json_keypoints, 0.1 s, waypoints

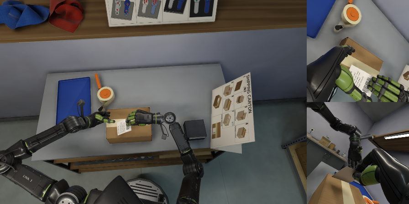R 447 106 210, -17 79 -59, -13 58 81, 0, tips 15 40 124, 20 50 125, 4 52 125, -12 49 121, -28 48 109. L 459 201 229, 25 -89 -38, -52 -46 72, 96, tips 15 26 115, 21 -120 115, 4 -121 116, -12 -121 113, -28 -116 93. Base. Camera 105 -84 1237, 43 7 -90, 18 -98 1
{"right": {"points": [467.4, 11.0, 280.7, 448.7, 99.8, 201.5, 446.1, 111.3, 217.6], "thumb": [14.5, 39.6, 123.9], "index": [20.5, 49.5, 125.2], "middle": [4.4, 52.4, 125.3], "ring": [-12.4, 48.7, 121.0], "little": [-28.0, 48.4, 109.5]}, "left": {"points": [428.1, 307.2, 275.5, 428.8, 174.0, 271.2, 488.5, 227.5, 187.4], "thumb": [15.3, 26.4, 114.8], "index": [21.0, -120.2, 115.3], "middle": [3.9, -120.5, 116.2], "ring": [-12.1, -121.0, 113.0], "little": [-27.9, -116.0, 93.3]}, "base": [0.0, 0.0, 0.000]}

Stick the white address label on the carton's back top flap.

{"right": {"points": [467.8, -2.7, 253.1, 450.0, 85.7, 173.4, 447.5, 97.4, 189.4], "thumb": [15.8, 49.7, 120.4], "index": [20.4, 45.5, 123.6], "middle": [4.0, 48.5, 124.2], "ring": [-11.8, 48.1, 121.0], "little": [-27.9, 48.4, 109.5]}, "left": {"points": [428.6, 307.0, 275.4, 428.7, 173.8, 270.9, 488.9, 227.2, 187.4], "thumb": [15.0, 27.4, 114.6], "index": [21.1, -121.0, 114.9], "middle": [3.9, -120.9, 116.5], "ring": [-12.5, -121.4, 112.5], "little": [-28.3, -117.8, 92.2]}, "base": [0.1, -0.2, 0.001]}
